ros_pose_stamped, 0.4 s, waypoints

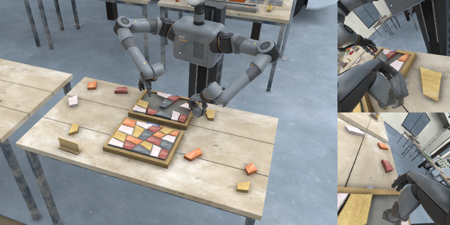R 410 -159 41, 0 1 -100, -40 -92 -1, 66, tips 17 6 124, 27 88 125, 6 88 125, -13 40 66. L 426 203 54, -1 1 -100, 26 96 1, 56, tips 16 -10 124, 27 -83 125, 6 -83 125, -13 -42 57. Base. Camera 1748 786 1190, -67 -39 -63, -50 86 0
right_pose: {position: {x: 0.4104, y: -0.1592, z: 0.0413}, orientation: {x: -0.979, y: 0.202, z: 0.000, w: 0.004}}
right_gripper: {position: 0.0655}
right_thumb: {thumb_x: 0.0171, thumb_y: 0.0058, thumb_z: 0.1237}
right_index: {index_x: 0.0273, index_y: 0.0878, index_z: 0.1250}
right_middle: {middle_x: 0.0056, middle_y: 0.0879, middle_z: 0.1250}
right_ring: {ring_x: -0.0131, ring_y: 0.0401, ring_z: 0.0664}
left_pose: {position: {x: 0.4265, y: 0.2030, z: 0.0543}, orientation: {x: -0.133, y: -0.991, z: -0.004, w: 0.005}}
left_gripper: {position: 0.0564}
left_thumb: {thumb_x: 0.0164, thumb_y: -0.0098, thumb_z: 0.1238}
left_index: {index_x: 0.0268, index_y: -0.0827, index_z: 0.1246}
left_middle: {middle_x: 0.0056, middle_y: -0.0828, middle_z: 0.1246}
left_ring: {ring_x: -0.0135, ring_y: -0.0422, ring_z: 0.0567}
base: {forward: 0.0000, left: 0.0000, turn_left: 0.000}

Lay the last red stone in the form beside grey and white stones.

right_pose: {position: {x: 0.4086, y: -0.2499, z: 0.0418}, orientation: {x: -0.940, y: 0.340, z: 0.001, w: 0.003}}
right_gripper: {position: 0.0660}
right_thumb: {thumb_x: 0.0172, thumb_y: 0.0052, thumb_z: 0.1237}
right_index: {index_x: 0.0273, index_y: 0.0880, index_z: 0.1250}
right_middle: {middle_x: 0.0056, middle_y: 0.0881, middle_z: 0.1250}
right_ring: {ring_x: -0.0134, ring_y: 0.0408, ring_z: 0.0658}
left_pose: {position: {x: 0.4253, y: 0.1488, z: 0.0554}, orientation: {x: 0.016, y: -1.000, z: -0.001, w: 0.004}}
left_gripper: {position: 0.0419}
left_thumb: {thumb_x: 0.0176, thumb_y: -0.0250, thumb_z: 0.1227}
left_index: {index_x: 0.0259, index_y: -0.0745, index_z: 0.1244}
left_middle: {middle_x: 0.0056, middle_y: -0.0756, middle_z: 0.1235}
left_ring: {ring_x: -0.0133, ring_y: -0.0414, ring_z: 0.0573}
